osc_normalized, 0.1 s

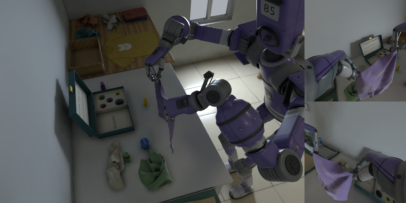R 560 -100 322, 2 35 -94, 98 18 9, 0, tips 12 45 124, 22 50 125, 2 49 125, -12 47 122. L 559 97 323, 2 -35 -94, -98 17 -8, 0, tips 14 -48 124, 23 -52 126, 4 -43 123, -12 -47 122. Base. Camera 745 625 971, -14 -68 -72, -97 26 -5

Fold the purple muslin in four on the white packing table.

[0.042, -0.006, -0.038, 0.000, 0.000, 0.000, 1.00, 0.000, 0.000, 0.000, 0.000, 0.000, 0.000, 0.000, 0.000, 0.000, 0.000, 0.000, 0.000, 0.044, 0.008, -0.038, 0.000, 0.000, 0.000, 1.00, 0.000, 0.000, 0.000, 0.000, 0.000, 0.000, 0.000, 0.000, 0.000, 0.000, 0.000, 0.000, 0.000, 0.000, 0.000]
